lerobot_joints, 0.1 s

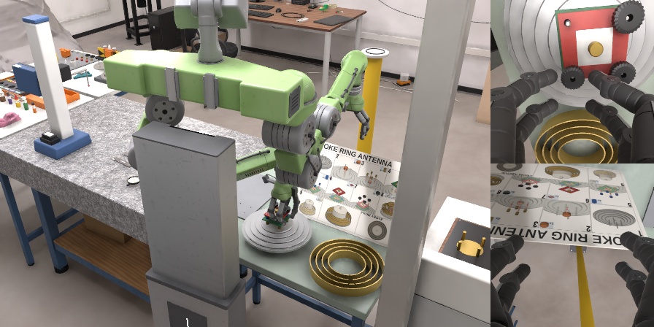R joints 2 24 87 2 120 148 28, 590 -214 344, 0 0 -100, 0 100 0, 100, tips 18 -58 146, 18 58 147, -18 58 147, -18 -58 147. L joints -55 -27 68 66 52 -138 -86, 289 -100 126, -1 0 -100, 97 -23 -1, 31, tips 19 24 146, 18 -23 147, -18 -23 147, -18 24 147. Torso joints 847. Base. Camera -971 -641 1139, 76 41 -50, 47 -88 -2
{"right_j1.pos": 1.8, "right_j2.pos": 23.8, "right_j3.pos": 87.0, "right_j4.pos": 1.8, "right_j5.pos": 120.0, "right_j6.pos": 147.8, "right_j7.pos": 28.2, "right_grip.pos": 79, "right_thumb_x.pos": 18.4, "right_thumb_y.pos": -58.1, "right_thumb_z.pos": 146.4, "right_index_x.pos": 18.4, "right_index_y.pos": 57.9, "right_index_z.pos": 146.9, "right_middle_x.pos": -18.4, "right_middle_y.pos": 57.9, "right_middle_z.pos": 146.9, "right_ring_x.pos": -18.4, "right_ring_y.pos": -57.9, "right_ring_z.pos": 146.9, "left_j1.pos": -55.0, "left_j2.pos": -26.9, "left_j3.pos": 68.0, "left_j4.pos": 66.4, "left_j5.pos": 52.4, "left_j6.pos": -137.7, "left_j7.pos": -85.9, "left_grip.pos": 25, "left_thumb_x.pos": 18.8, "left_thumb_y.pos": 23.8, "left_thumb_z.pos": 146.3, "left_index_x.pos": 18.4, "left_index_y.pos": -23.5, "left_index_z.pos": 146.9, "left_middle_x.pos": -18.4, "left_middle_y.pos": -23.5, "left_middle_z.pos": 146.6, "left_ring_x.pos": -18.4, "left_ring_y.pos": 23.6, "left_ring_z.pos": 146.8, "t1.pos": 847.5, "forward.pos": 0.0, "left.pos": 0.0, "turn_left.pos": 0.0}

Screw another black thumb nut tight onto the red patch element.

{"right_j1.pos": 1.8, "right_j2.pos": 23.8, "right_j3.pos": 87.1, "right_j4.pos": 1.8, "right_j5.pos": 120.0, "right_j6.pos": 147.8, "right_j7.pos": 28.2, "right_grip.pos": 80, "right_thumb_x.pos": 18.4, "right_thumb_y.pos": -58.3, "right_thumb_z.pos": 147.1, "right_index_x.pos": 18.4, "right_index_y.pos": 58.2, "right_index_z.pos": 146.9, "right_middle_x.pos": -18.4, "right_middle_y.pos": 58.2, "right_middle_z.pos": 146.9, "right_ring_x.pos": -18.4, "right_ring_y.pos": -57.5, "right_ring_z.pos": 146.9, "left_j1.pos": -54.9, "left_j2.pos": -27.1, "left_j3.pos": 67.8, "left_j4.pos": 66.8, "left_j5.pos": 52.3, "left_j6.pos": -137.5, "left_j7.pos": -86.4, "left_grip.pos": 25, "left_thumb_x.pos": 18.9, "left_thumb_y.pos": 23.9, "left_thumb_z.pos": 146.3, "left_index_x.pos": 18.4, "left_index_y.pos": -23.4, "left_index_z.pos": 147.0, "left_middle_x.pos": -18.4, "left_middle_y.pos": -23.8, "left_middle_z.pos": 147.0, "left_ring_x.pos": -18.4, "left_ring_y.pos": 23.7, "left_ring_z.pos": 146.7, "t1.pos": 847.5, "forward.pos": 0.0, "left.pos": -0.2, "turn_left.pos": 0.0}
